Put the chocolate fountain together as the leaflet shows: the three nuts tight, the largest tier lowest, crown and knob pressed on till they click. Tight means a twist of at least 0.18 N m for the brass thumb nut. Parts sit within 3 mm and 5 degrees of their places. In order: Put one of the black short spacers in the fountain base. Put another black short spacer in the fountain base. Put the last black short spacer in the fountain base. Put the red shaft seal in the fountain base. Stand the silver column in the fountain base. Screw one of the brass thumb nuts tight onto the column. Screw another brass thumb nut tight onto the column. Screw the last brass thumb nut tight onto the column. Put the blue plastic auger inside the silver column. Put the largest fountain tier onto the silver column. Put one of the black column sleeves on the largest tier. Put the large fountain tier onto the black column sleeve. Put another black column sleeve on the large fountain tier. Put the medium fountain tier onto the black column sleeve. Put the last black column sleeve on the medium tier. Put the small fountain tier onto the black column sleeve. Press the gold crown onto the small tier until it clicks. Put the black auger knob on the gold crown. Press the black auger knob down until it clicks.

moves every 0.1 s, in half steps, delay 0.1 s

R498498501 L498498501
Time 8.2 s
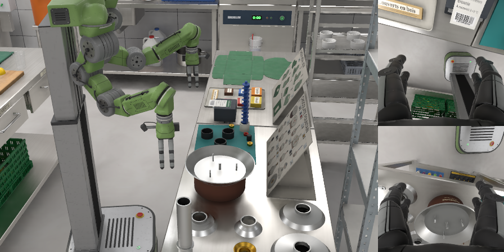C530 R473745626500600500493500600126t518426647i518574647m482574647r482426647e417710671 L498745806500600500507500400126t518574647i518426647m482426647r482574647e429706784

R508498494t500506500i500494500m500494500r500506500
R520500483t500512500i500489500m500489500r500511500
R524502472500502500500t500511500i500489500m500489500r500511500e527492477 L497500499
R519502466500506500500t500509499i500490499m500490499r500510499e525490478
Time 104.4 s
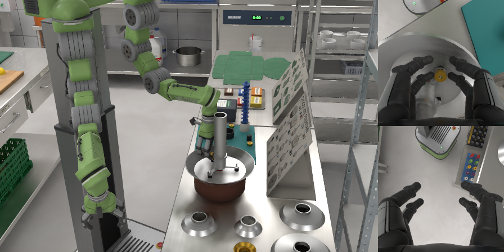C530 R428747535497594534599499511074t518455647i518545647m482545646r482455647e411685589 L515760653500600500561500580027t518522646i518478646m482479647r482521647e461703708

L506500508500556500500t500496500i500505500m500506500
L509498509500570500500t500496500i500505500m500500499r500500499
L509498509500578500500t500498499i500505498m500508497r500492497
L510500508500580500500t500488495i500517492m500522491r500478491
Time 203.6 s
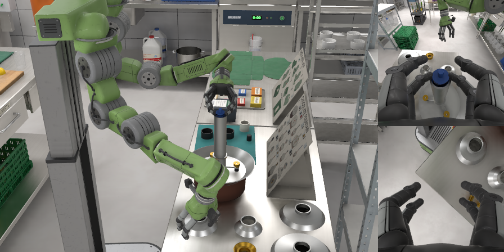C530 R500747527481594528581499559074t518455647i518545647m482545646r482455647e458683565 L524701634491542410401500510049t519533646i518467647m482477645r482522645e455691696

L498496502m500501500r500499500
Lt500501500i500499500m500499500r500501500
Lt500502500i500498500m500499500r500501500
L496496502t500503500i500497500m500498500r500502500
L496494504t500504500i500496500m500498500r500502500
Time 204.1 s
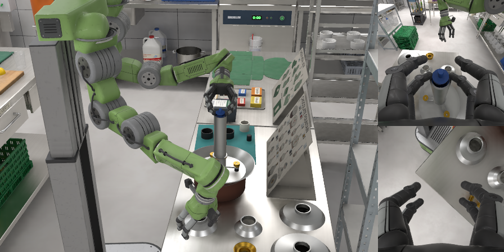C530 R500747527481594528581499559074t518455647i518545647m482545646r482455647e458683565 L524701634491542410401500510052t519534646i518466647m482475646r482524646e455691696

L497486508t500509500i500492500m500487500r500514500
L499474516t500512501i500488500m500481501r500519501
L501464532500496500500t500508501i500491500r500517501
L501466552502490500500t500503500i500496500
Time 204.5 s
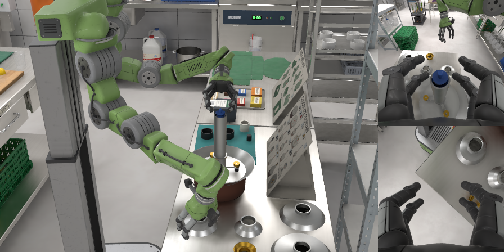C530 R500747527481594528581499559074t518455647i518545647m482545646r482455647e458683565 L524697636491542410400500510072t519545647i518457647m482461647r482539647e455689697

L501486578502480498500m500496500
L499512598502472498500
L496532610502470500500
L495544614504470500500r500501500
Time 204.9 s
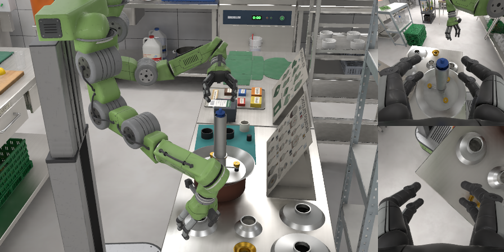C530 R500747527481594528581499559074t518455647i518545647m482545646r482455647e458683565 L526696654507543410400501493075t519545647i518455647m482455647r482545647e446691702

L495550614504472500500
L495554614504472502500
L493556612504472502500
L492556612504472500500
